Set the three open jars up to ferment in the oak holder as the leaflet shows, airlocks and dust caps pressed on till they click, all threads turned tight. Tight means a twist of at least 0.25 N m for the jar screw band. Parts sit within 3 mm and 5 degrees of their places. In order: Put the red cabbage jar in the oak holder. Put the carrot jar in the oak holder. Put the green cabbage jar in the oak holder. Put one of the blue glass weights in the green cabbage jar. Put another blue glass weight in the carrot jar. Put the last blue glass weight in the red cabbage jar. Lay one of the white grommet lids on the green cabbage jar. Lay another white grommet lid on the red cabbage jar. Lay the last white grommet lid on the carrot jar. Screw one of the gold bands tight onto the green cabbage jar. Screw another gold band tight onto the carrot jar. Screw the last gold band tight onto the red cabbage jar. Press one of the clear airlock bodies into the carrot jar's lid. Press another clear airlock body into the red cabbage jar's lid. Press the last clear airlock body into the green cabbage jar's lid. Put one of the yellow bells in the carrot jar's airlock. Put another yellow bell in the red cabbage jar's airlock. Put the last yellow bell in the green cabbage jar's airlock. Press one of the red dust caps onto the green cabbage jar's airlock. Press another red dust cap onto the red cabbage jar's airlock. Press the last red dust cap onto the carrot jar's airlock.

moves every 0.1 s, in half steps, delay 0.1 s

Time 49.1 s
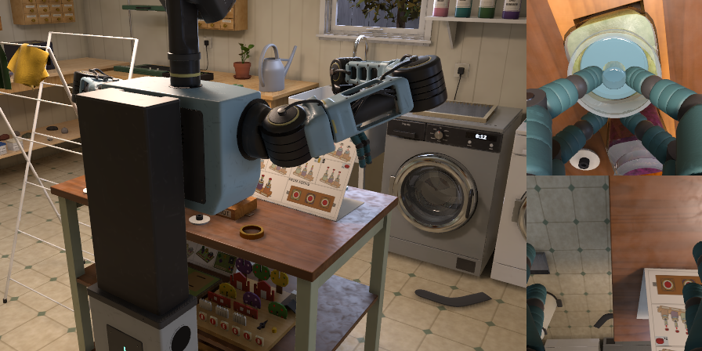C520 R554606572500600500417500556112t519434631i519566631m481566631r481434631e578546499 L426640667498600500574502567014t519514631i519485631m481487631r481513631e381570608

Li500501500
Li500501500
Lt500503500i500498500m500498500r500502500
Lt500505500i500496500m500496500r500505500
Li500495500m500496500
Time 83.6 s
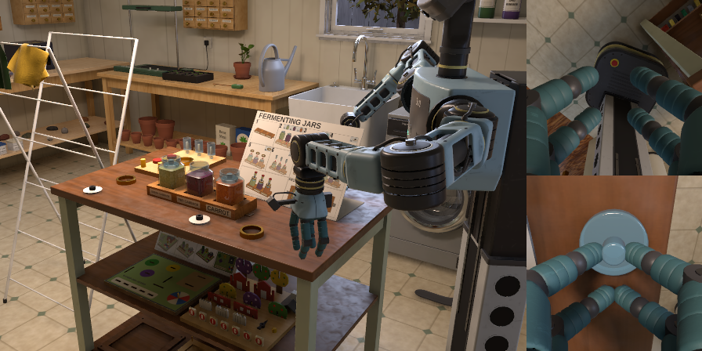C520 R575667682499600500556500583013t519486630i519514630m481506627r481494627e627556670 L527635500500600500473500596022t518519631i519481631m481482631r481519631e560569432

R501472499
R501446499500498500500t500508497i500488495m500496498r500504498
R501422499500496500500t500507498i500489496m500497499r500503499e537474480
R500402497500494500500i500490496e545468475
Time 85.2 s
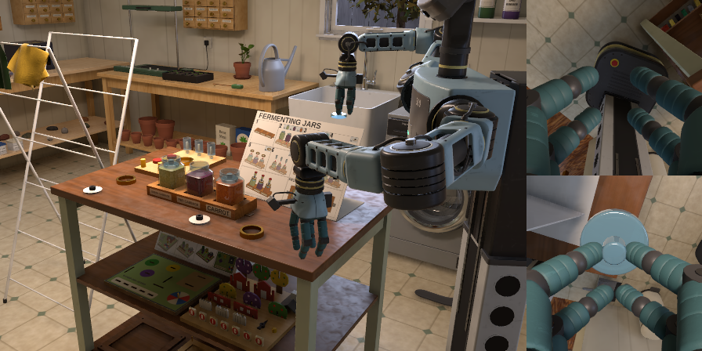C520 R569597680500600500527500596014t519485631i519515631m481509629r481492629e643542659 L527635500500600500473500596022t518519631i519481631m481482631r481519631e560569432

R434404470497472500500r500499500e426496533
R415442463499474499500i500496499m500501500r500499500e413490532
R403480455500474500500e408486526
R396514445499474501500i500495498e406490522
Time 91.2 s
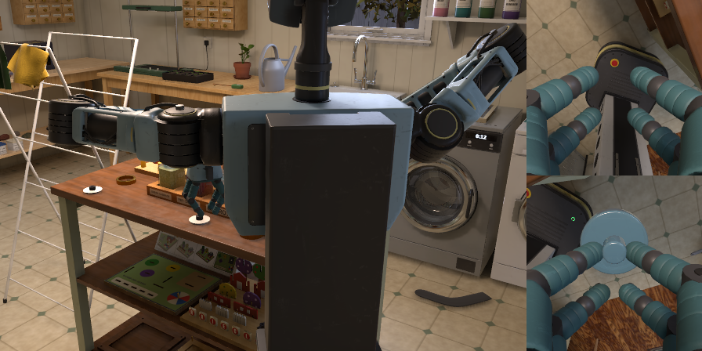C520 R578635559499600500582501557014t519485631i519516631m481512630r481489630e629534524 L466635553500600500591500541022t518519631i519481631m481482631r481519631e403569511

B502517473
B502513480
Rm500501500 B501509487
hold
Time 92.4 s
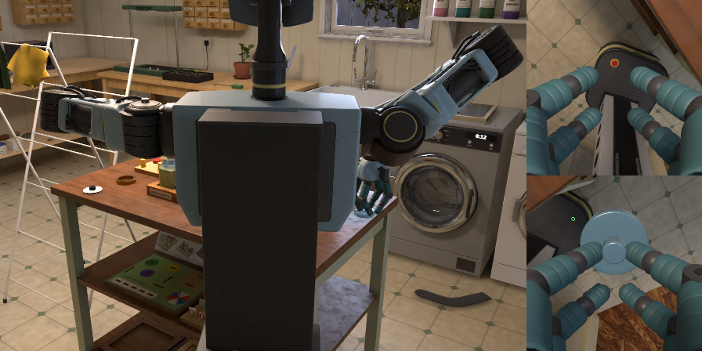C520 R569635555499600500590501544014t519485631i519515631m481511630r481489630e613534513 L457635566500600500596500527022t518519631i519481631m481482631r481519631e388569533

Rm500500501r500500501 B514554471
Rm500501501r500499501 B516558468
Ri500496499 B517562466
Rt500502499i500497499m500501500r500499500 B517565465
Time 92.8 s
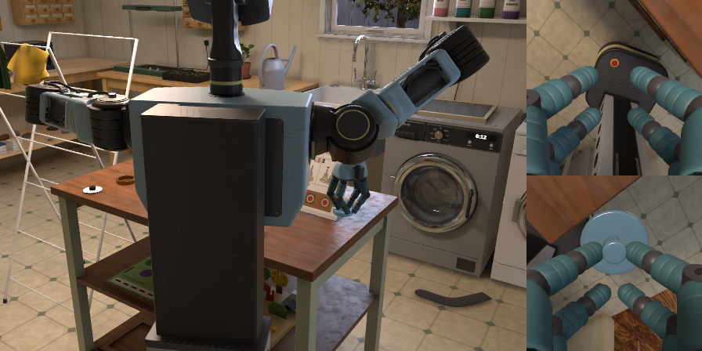C520 R554635557499600500593501537014t519485631i519516631m481511630r481489630e595534511 L444635577500600500598500518022t518519631i519481631m481482631r481519631e372569550

Rt500501500m500502500r500498500 B518567463
B519568462
Ri500498499 B519570462
B519570462
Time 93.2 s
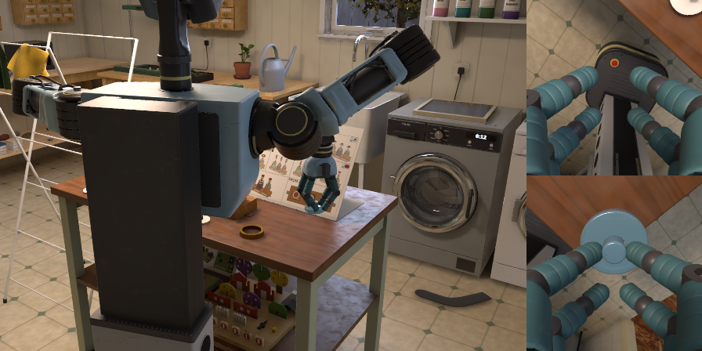C520 R535635561499600500596501526015t519485632i519516631m481512630r481488630e572534511 L428635593500600500600500508022t518519631i519481631m481482631r481519631e354569574

B518569463
B518567464
Rt500502499i500497499 B517564465
Rm500499500r500501500 B517561466
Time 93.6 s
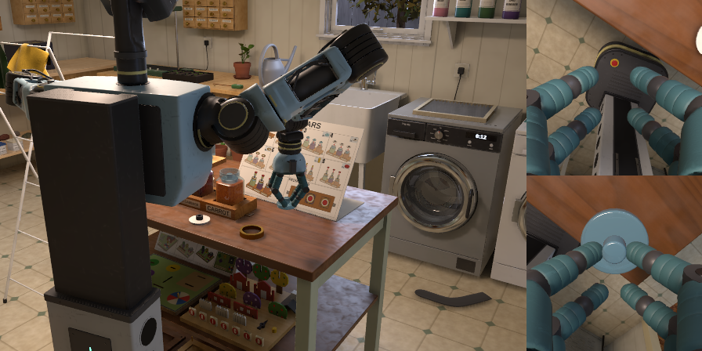C520 R517635568499600500599501516015t519485632i519516631m481513630r481487630e547534514 L413635612500600499600500497022t518519631i519481631m481482631r481519631e338569601

Ri500496499 B516558468
Rt500503499i500495498m500498499r500502499 B514554470
Ri500494498m500498499r500502499 B512548473
B511543477
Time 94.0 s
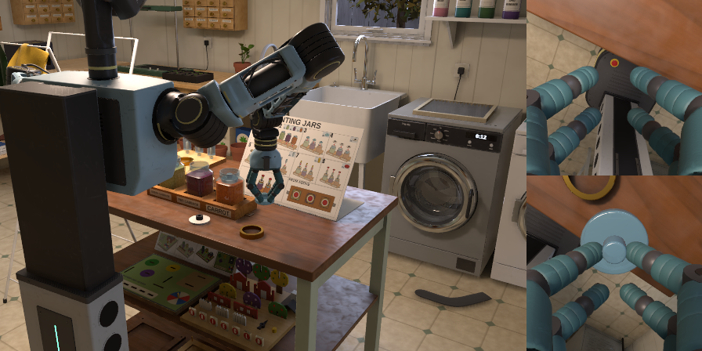C520 R502635575499600500600501506014t519485631i519516631m481512630r481488630e527534518 L403635629500600499599500487022t518519631i519481631m481482631r481519631e327569625

Rt500504499m500498500r500502500 B510537480
B508530484
B506523487
Rt500503499i500496499m500501500r500499500 B504517491
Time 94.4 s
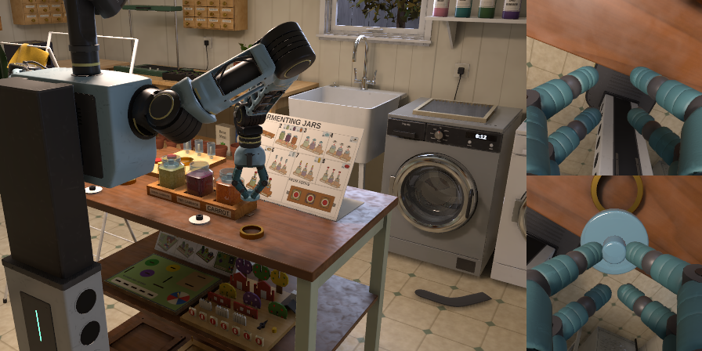C520 R492635581499600500600501500014t519485631i519515631m481510630r481490630e514534522 L397635640500600499598500481022t518519631i519481631m481482631r481519631e322569641

Rt500502499 B502510495
Ri500497499m500502500r500498500
Rt500501500i500497499m500502501r500498501
Rt500502500
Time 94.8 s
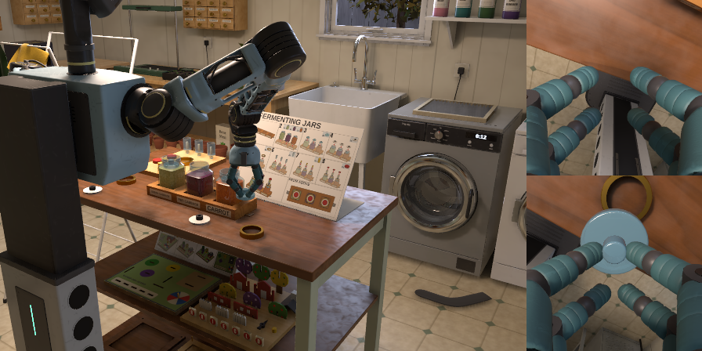C520 R490635582499600500600501498014t519485631i519515631m481511630r481489630e510534524 L395635643500600499598500479022t518519631i519481631m481482631r481519631e320569646

Rt500503499i500495498m500499500r500501500
Ri500496499m500499500r500501500
Rt500502499i500497499m500499500r500500499
Rm500501500r500499500
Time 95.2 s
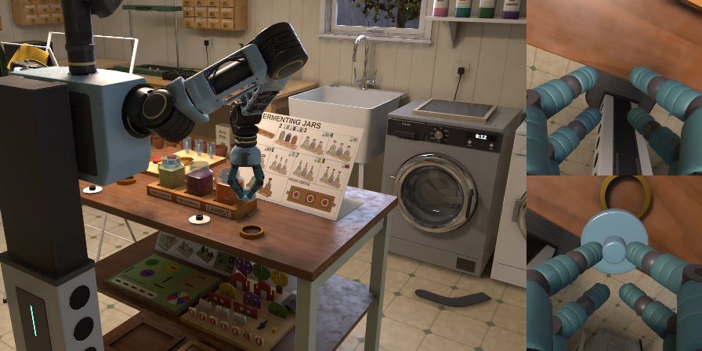C520 R490635582499600501600501498014t519485631i519515631m481511630r481489630e510534524 L396635643500600500598500479022t518519631i519481631m481482631r481519631e320569646

hold
Rr500499501
hold
Ri500496499m500499500r500501500
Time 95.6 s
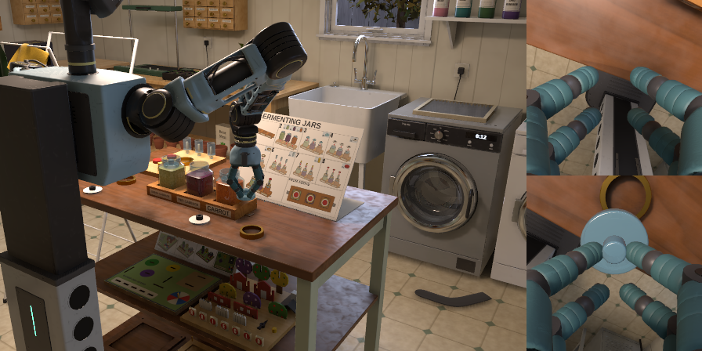C520 R490635582499600501600501498014t519485631i519516631m481512630r481488630e510534524 L395635643500600500598500479022t518519631i519481631m481482631r481519631e320569646

hold
R499494501r500501500
R499484507i500497499m500501500
R497468517r500499500
R497446531i500498499
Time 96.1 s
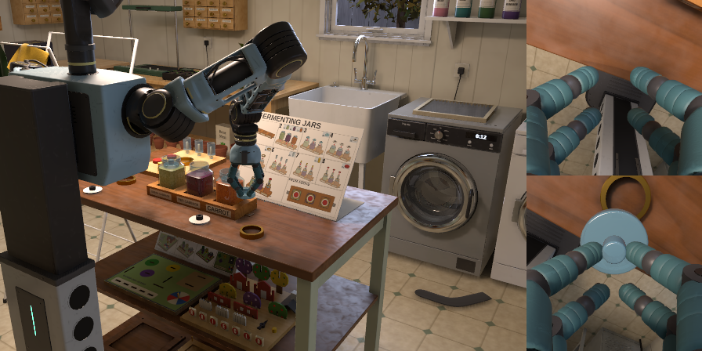C520 R490634583499600501600501498014t519485631i519515631m481512630r481489630e510534524 L396635643500600500598500479022t518519631i519481631m481482631r481519631e320569646

R495432541
R495428544
R495438538i500496499m500499500r500501500
R497454525t500503499i500495498m500498499r500502499e497496508
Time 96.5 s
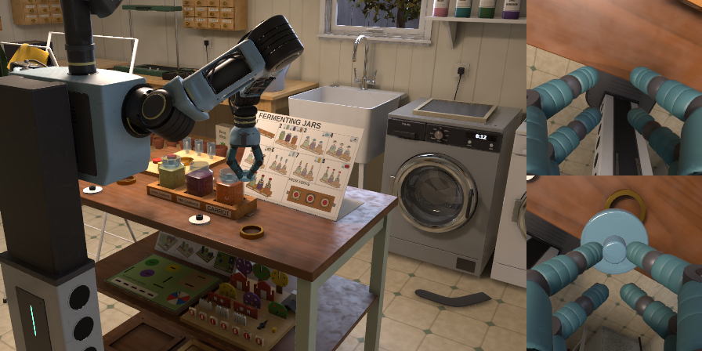C520 R489622590499600500600501498015t519485631i519516631m481512630r481488630e508531525 L395635643500600500598500479022t518519631i519481631m481482631r481519631e320569646

R497472514i500494498e501504504
hold
Rm500499500
Rm500499500r500501500
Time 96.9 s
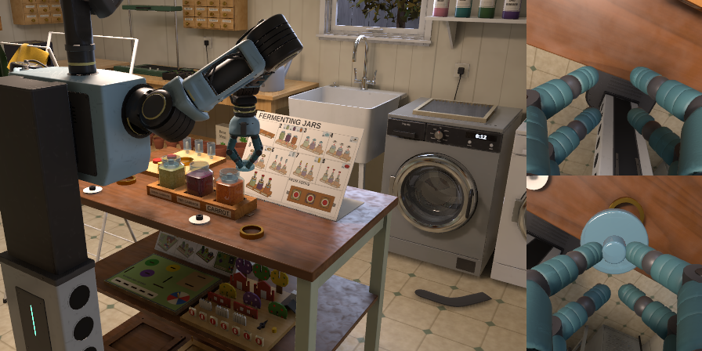C520 R489618593499600500600501498014t519485631i519515631m481511629r481489630e508530526 L395635643500600500598500479022t518519631i519481631m481482631r481519631e320569646

Rt500504499
hold
Rt500503499
Ri500496499m500501500r500499500
R500500497t500502499i500497499
Rm500502501r500498501
hold
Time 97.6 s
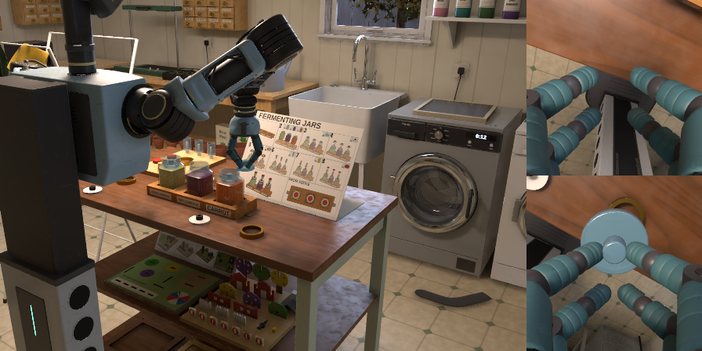C520 R489618593499600500600501498014t519485631i519515631m481511629r481489630e508530526 L395635643500600500598500479022t518519631i519481631m481482631r481519631e320569646

R500498497t500503499i500495498m500499500r500501500
Ri500494498
hold
Ri500495499
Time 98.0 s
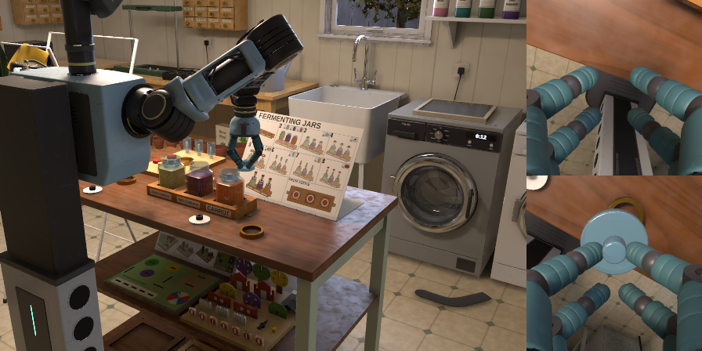C520 R489618593499600501600501498014t519485631i519515631m481511630r481489630e508530525 L395635643500600500598500479022t518519631i519481631m481482631r481519631e320569646

R499488499
R499476499i500496499m500501500r500499500
R500450497t500502499
R499430496t500502500i500497499
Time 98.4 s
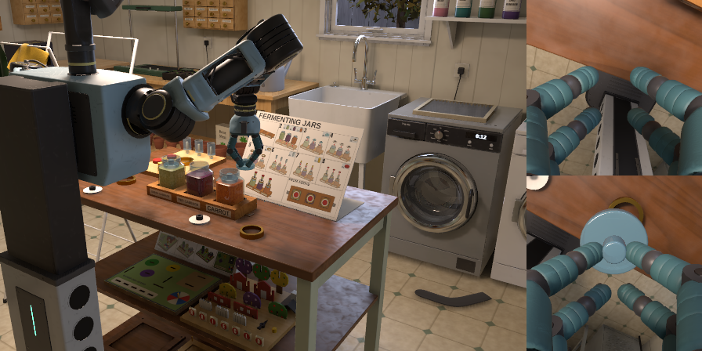C520 R489616593499600501600501498014t519485631i519515631m481510630r481490630e508530525 L395635643500600499598500479022t518519631i519481631m481482631r481519631e320569646

R497418497
R499420499t500503499i500495498m500499500r500501500
R499438499t500503499i500496498m500500501r500501500
R499458499t500502499r500499500
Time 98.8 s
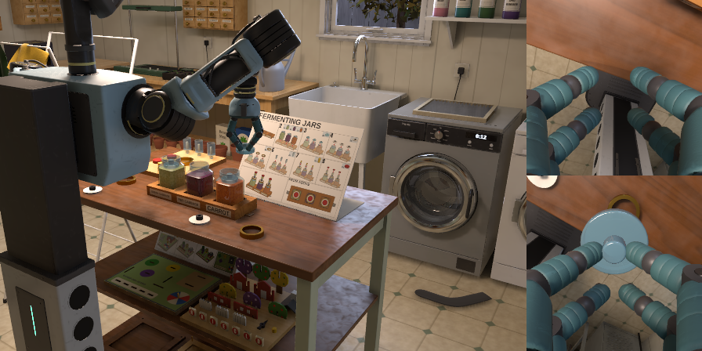C520 R489603593499600501600501498014t519485631i519515631m481511630r481489630e506527520 L395635643500600500598500479022t518519631i519481631m481482631r481519631e320569646

R499478499i500497499m500501500
Ri500498500m500502500
Rr500498501
Ri500496499m500499500r500501500
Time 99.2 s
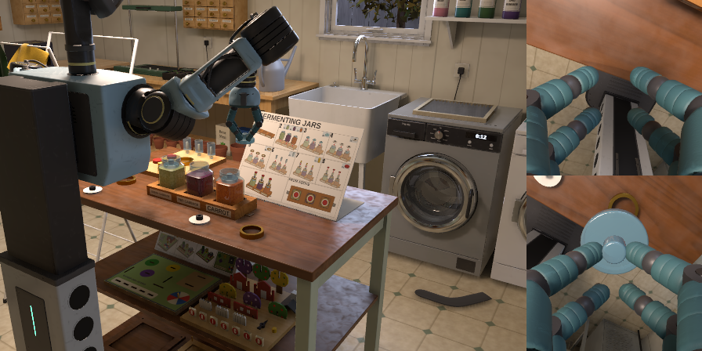C520 R489598593499600501600501498015t519485631i519516631m481512630r481488630e505526519 L395635643500600499598500479022t518519631i519481631m481482631r481519631e320569646

Rt500503499i500494498
R501498499
R510498504i500495499
R525498512t500502500i500496499
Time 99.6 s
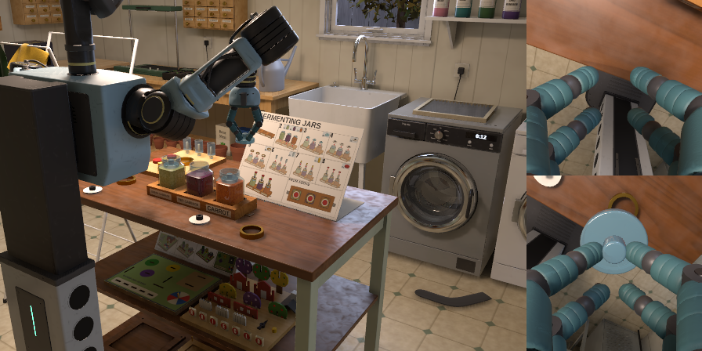C520 R489598593499600500600501498014t519485631i519515631m481511630r481489630e505526519 L395635643500600500598500479022t518519631i519481631m481482631r481519631e320569646

R552500527i500497499m500501500r500499500
R575500542m500502500
R586500547t500502499i500498499r500498500
R584500546
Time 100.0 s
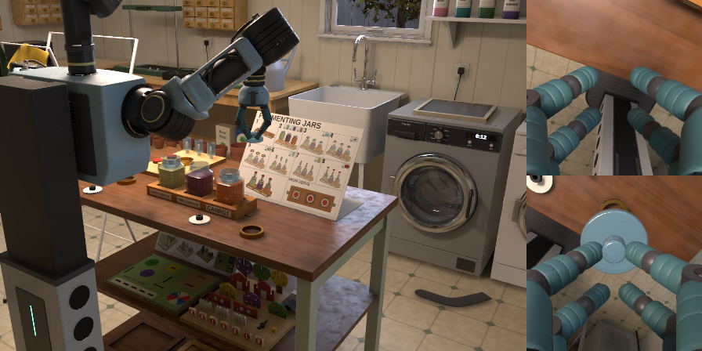C520 R497598597499600500600501498014t519485632i519515631m481512630r481488630e506527522 L395635643500600500598500479022t518519631i519481631m481482631r481519631e320569646

R565498534
R545498523
R523498511t500503499i500495498m500498499r500502499
R508498503i500493498m500497499r500504499
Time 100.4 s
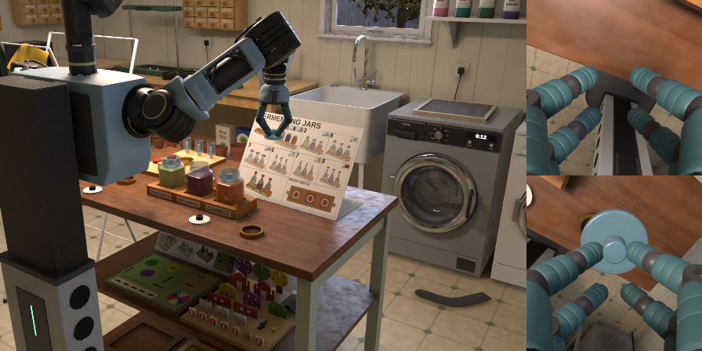C520 R510598605499600500600501498015t519485631i519516631m481513630r481487630e507529529 L396635643500600500598500479022t518519631i519481631m481482631r481519631e320569646

Rt500504499m500496499
Ri500493498
Ri500494498m500499500
Rt500502500i500496499m500502501r500499501
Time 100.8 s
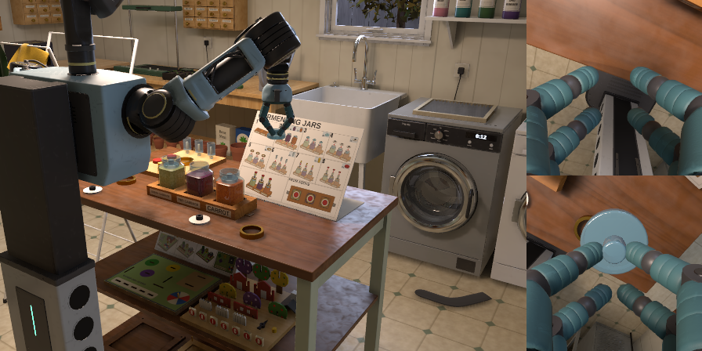C520 R511598605499600500600501498014t519485631i519515631m481509629r481491629e507529529 L395635643500600500598500479022t518519631i519481631m481482631r481519631e320569646

R492494494t500502499i500497499r500498501
R483490489m500503501r500497501
R463480477t500502499i500498499
R445472467
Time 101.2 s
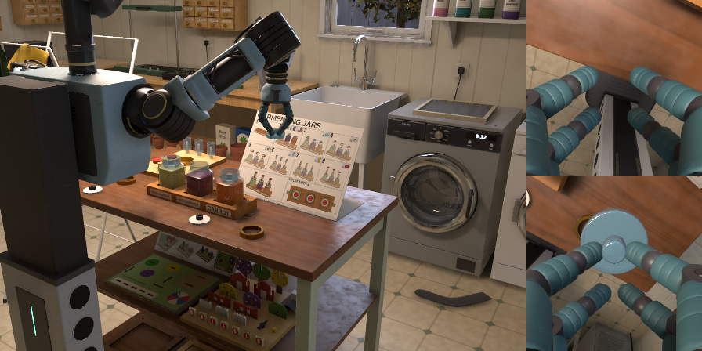C520 R510597605499600501600501498014t519485631i519515631m481511630r481489630e506529529 L396635643500600499598500479022t518519631i519481631m481482631r481519631e320569646

R431462458
R421460454i500497499
R427462457i500496499
R437468464m500499500r500501500
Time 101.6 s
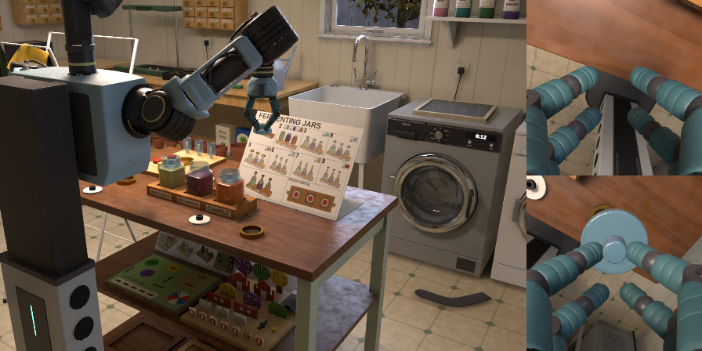C520 R499592599500600501600500498015t519485631i519516631m481512630r481488630e505526522 L395635643500600499598500479022t518519631i519481631m481482631r481519631e320569646

R454476473e497496483
R469482480
R483490489
Ri500497499m500501500r500499500
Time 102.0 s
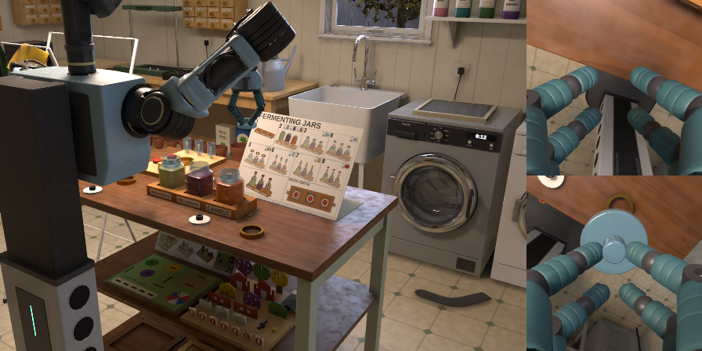C520 R490587593500600501600500498014t519485631i519516631m481511630r481489630e504524518 L395635643500600499598500479022t518519631i519481631m481482631r481519631e320569646

hold
Ri500498499m500502500
Rr500499500
R499500499i500497499m500499500
R493502507i500495499r500501500
R483508520t500503499i500494498m500497499r500503499
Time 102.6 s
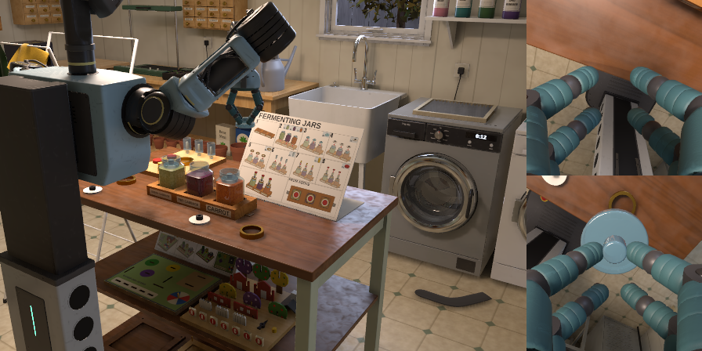C520 R489586593499600501600501498015t519485631i519516631m481513630r481487630e503524517 L395635643500600500598500479022t518519631i519481631m481482631r481519631e320569646

R464518541e500500554
R447526563i500495498r500501499e506514581
R436534580t500502499i500496499m500501500r500499500e509528603
R430536589i500497499e505536613
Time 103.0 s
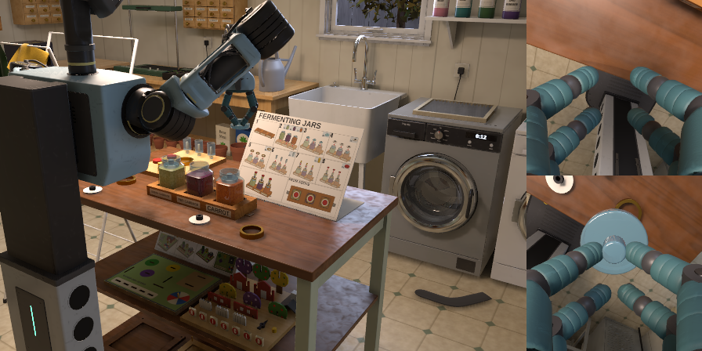C520 R484589599500600500600500498014t519485631i519515631m481510630r481490629e503524526 L395635643500600500598500479022t518519631i519481631m481482631r481519631e320569646

R430536583e499542607
R436532572t500504499i500494498m500498500r500502500e513574599
R452524551t500505499i500492497m500496499r500504499e525596579
R470514532e528598557
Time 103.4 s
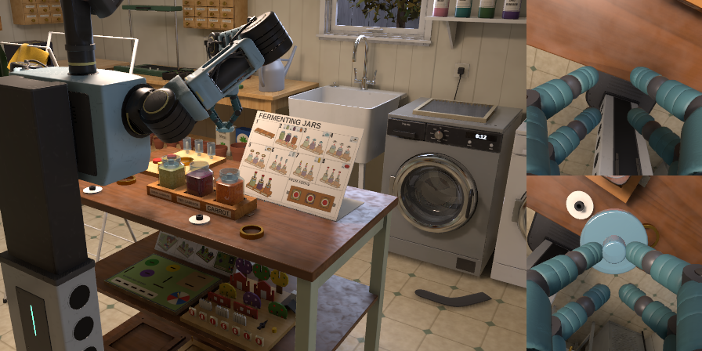C520 R472596615500600499600500499014t519485631i519515631m481511630r481489630e504531545 L395635643500600500598500479022t518519631i519481631m481482631r481519631e320569646

R489508517t500504499i500493498m500498500r500501500e518568530
Rt500503499i500495498m500501500r500499500
Rt500502499i500496499m500503501r500497501
Ri500497499r500497501
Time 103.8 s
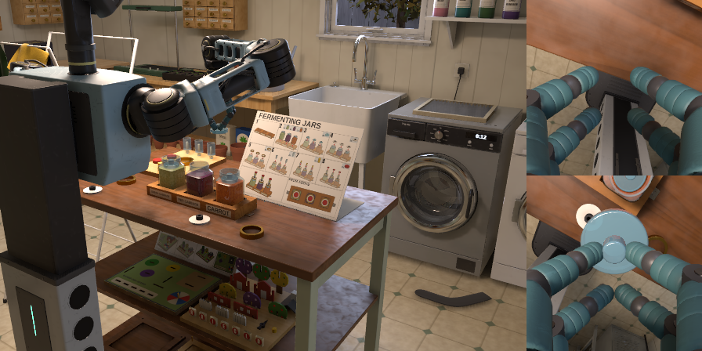C520 R469598619499600500600501498013t519485631i519515631m481508629r481492629e507544553 L395635643500600500598500479022t518519631i519481631m481482631r481519631e320569646

Rm500503501r500497501
Rt500502500i500498499
Rm500502501r500498501
R504498496
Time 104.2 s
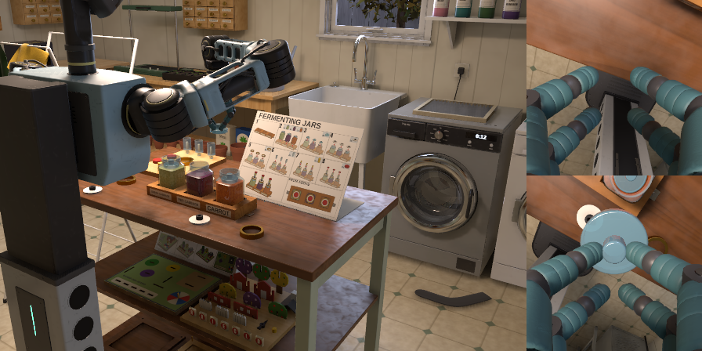C520 R469598619499600501600501498014t519485631i519516631m481511630r481489630e507544552 L395635643500600500598500479022t518519631i519481631m481482631r481519631e320569646

R516494493t500501499e500486489
R537488486m500501500e503474472
R565480475r500499500e506462452
R589474465i500498500e512468438
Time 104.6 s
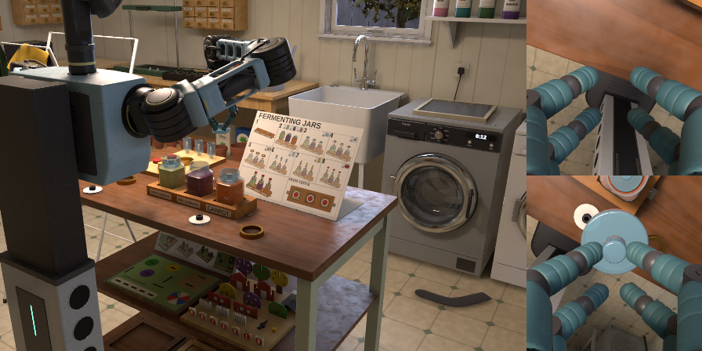C520 R471597619499600500600501498015t519485631i519516631m481512631r481488631e508542550 L395635643500600499598500479022t518519631i519481631m481482631r481519631e320569646

R605470461t500503499i500495499m500498499r500502499e516482434
R613468458t500504499i500493498m500496498r500504498e515488435
R616468458t500505499e513494439
R611468461t500504499r500503499
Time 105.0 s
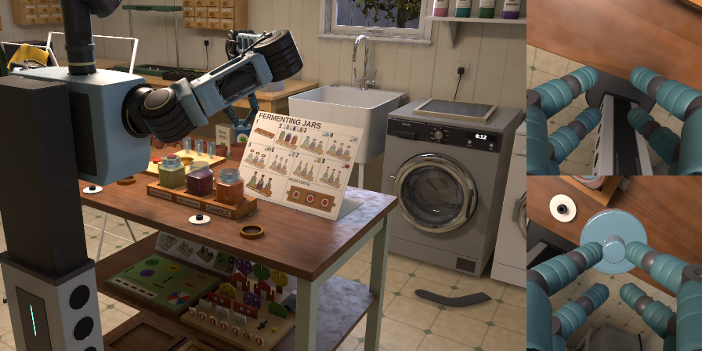C520 R489593613499600501600501498014t519485631i519515631m481511630r481489630e510538538 L395635643500600499598500479022t518519631i519481631m481482631r481519631e320569646

R598472465i500494498m500499500r500501500
R578476471t500502499i500495498m500501501r500499501
R555484479i500496498m500502501r500498501
R534490486i500497499m500503501r500497501
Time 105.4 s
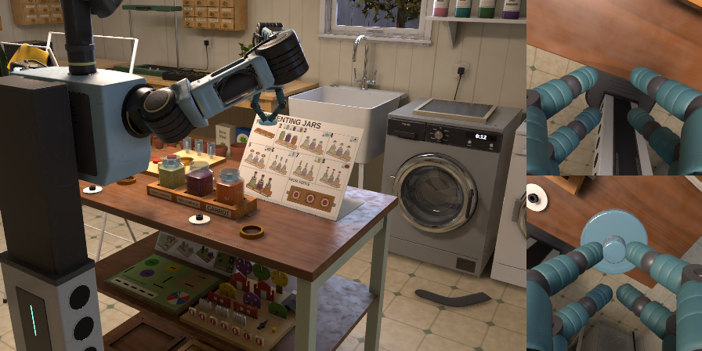C520 R507588607498600501600502498014t519485631i519515631m481509629r481491629e512539530 L396635643500600499598500479022t518519631i519481631m481482631r481519631e320569646

R516494493t500502500
R504496496m500501500r500499500
Ri500495499m500499500r500501500
Ri500496499m500499500r500501500
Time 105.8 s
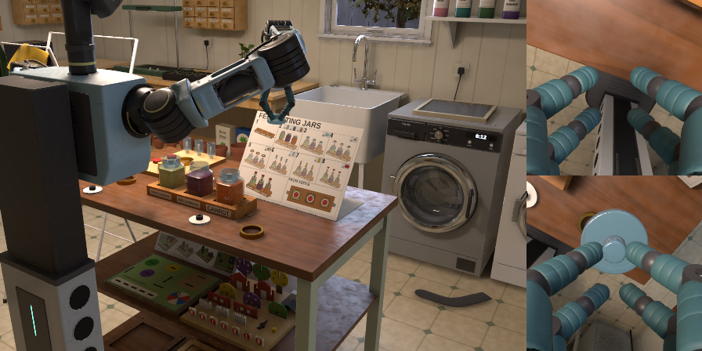C520 R511587605499600501600501498014t519485632i519515631m481512630r481488630e513539528 L396635643500600500598500479022t518519631i519481631m481482631r481519631e320569646

Ri500497499m500501500r500499500
hold
R499500499t500502499i500498499
R503508497
R507520496
R516544493500504500500
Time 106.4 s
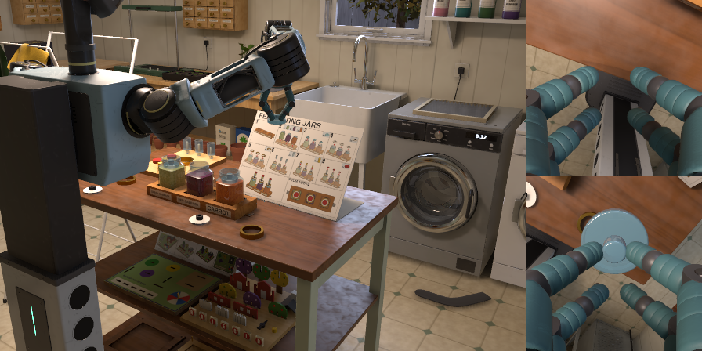C520 R511587605499600501600501498015t519485631i519516631m481512630r481488630e513539528 L395635643500600500598500479022t518519631i519481631m481482631r481519631e320569646

R524568493503508500500t500502499i500496499m500499500r500501500e507514493
R533590490503514500500t500503499i500495498m500498500r500502500e509516492
R537602489504516501500i500494498e507514493
R538606488504518501500e506514497
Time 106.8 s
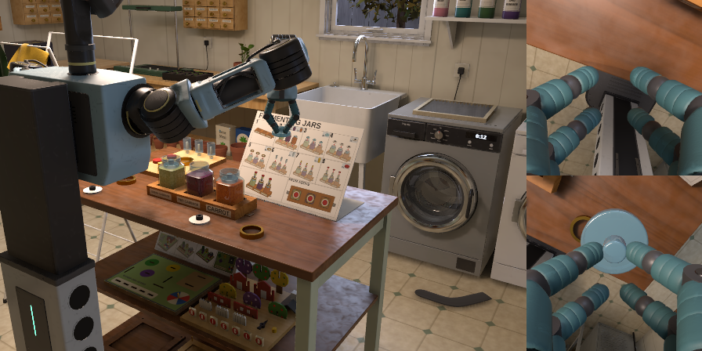C520 R515598605499600501600501494014t519485631i519516631m481512630r481488630e514541527 L395635643500600500598500479022t518519631i519481631m481482631r481519631e320569646

R537604489504518501500i500496499e506516503
R534594489503514500500t500502499m500501500r500499500e503512509
R530580490503510500500i500497499e503510511
R521558493501506499500i500497499m500502500r500498500
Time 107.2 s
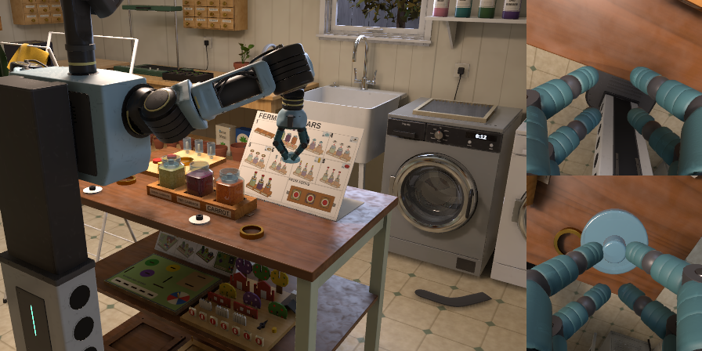C520 R522617603498600503599503484014t519485631i519515631m481511630r481489630e515544527 L396635643500600500598500479022t518519631i519481631m481482631r481519631e320569646

R513536496t500502500m500501500r500499500
R506518497t500503499i500494498m500498499r500502499
Rt500504499i500493498m500496499r500504499
Rm500497499r500503499
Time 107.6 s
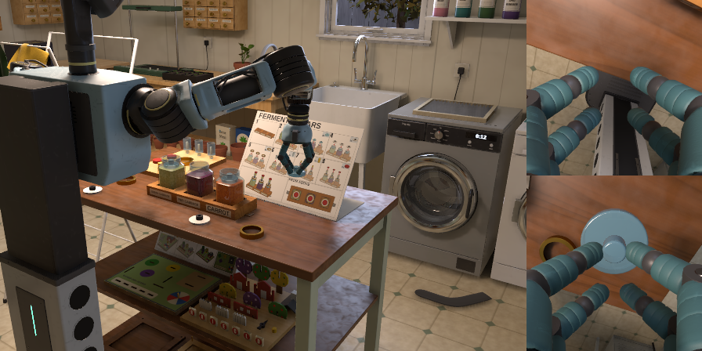C520 R525625602498600503598502481014t519485631i519515631m481512630r481488630e515545528 L396635643500600500598500479022t518519631i519481631m481482631r481519631e320569646

Ri500494498
Rt500503499i500496498m500501500r500499500
Ri500496499m500502501r500498501
Rt500502499i500497499m500503501r500497501
Rt500502500
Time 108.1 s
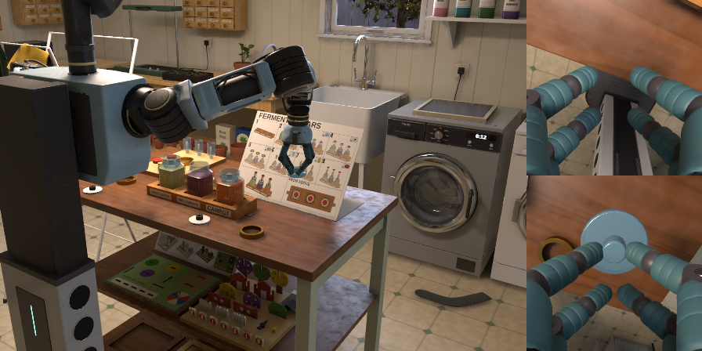C520 R525625602498600503598502481014t519485631i519515631m481510629r481490629e515545528 L396635643500600500598500479022t518519631i519481631m481482631r481519631e320569646

Ri500497499
Ri500496498m500500501
Rt500502499i500497499
Rm500501500
